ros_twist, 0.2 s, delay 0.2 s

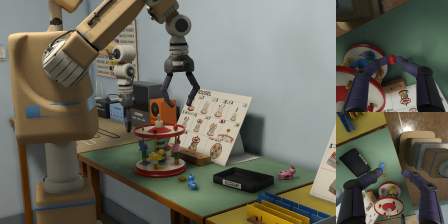R 370 -108 1111, 0 0 -100, -100 4 0, 37, tips 0 -27 145, 0 27 146. L 289 389 934, 1 0 -100, 3 100 0, 11, tips 0 15 146, 0 -13 146. Base. Camera -38 -1503 1356, 25 95 -18, 96 -26 -3

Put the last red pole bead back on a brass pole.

right_twist: {linear: {x: 0.001, y: -0.002, z: -0.001}, angular: {x: 0.00, y: 0.00, z: 0.00}}
right_gripper: {position: 0.038}
right_thumb: {thumb_x: 0.000, thumb_y: 0.000, thumb_z: 0.000}
right_index: {index_x: 0.000, index_y: 0.000, index_z: 0.000}
left_twist: {linear: {x: 0.076, y: -0.174, z: 0.100}, angular: {x: -0.03, y: 0.01, z: -0.07}}
left_gripper: {position: 0.000}
left_thumb: {thumb_x: 0.000, thumb_y: 0.000, thumb_z: 0.000}
left_index: {index_x: 0.000, index_y: 0.000, index_z: 0.000}
cmd_vel: {linear: {x: 0.000, y: 0.000}, angular: {z: 0.00}}
